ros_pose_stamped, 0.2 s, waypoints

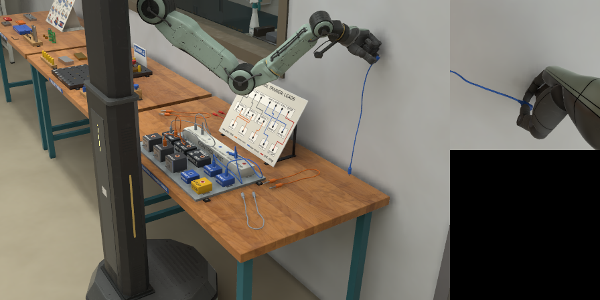R 680 -523 501, 47 -69 -55, 84 54 4, 0, tips 22 43 128, 25 68 131, 8 54 76, -14 52 67. Base. Camera -783 -1843 1078, 48 76 -44, 85 -53 1
pose: {position: {x: 0.6802, y: -0.5228, z: 0.5015}, orientation: {x: 0.430, y: 0.769, z: -0.210, w: 0.425}}
gripper: {position: 0.0000}
thumb: {thumb_x: 0.0225, thumb_y: 0.0429, thumb_z: 0.1276}
index: {index_x: 0.0253, index_y: 0.0676, index_z: 0.1310}
middle: {middle_x: 0.0081, middle_y: 0.0536, middle_z: 0.0759}
ring: {ring_x: -0.0135, ring_y: 0.0516, ring_z: 0.0675}
base: {forward: 0.0000, left: 0.0000, turn_left: 0.000}

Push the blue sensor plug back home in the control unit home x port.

pose: {position: {x: 0.6802, y: -0.5227, z: 0.5015}, orientation: {x: 0.430, y: 0.769, z: -0.210, w: 0.425}}
gripper: {position: 0.0004}
thumb: {thumb_x: 0.0247, thumb_y: 0.0530, thumb_z: 0.1227}
index: {index_x: 0.0265, index_y: 0.0579, index_z: 0.1253}
middle: {middle_x: 0.0081, middle_y: 0.0536, middle_z: 0.0763}
ring: {ring_x: -0.0135, ring_y: 0.0510, ring_z: 0.0673}
base: {forward: 0.0002, left: 0.0000, turn_left: 0.000}
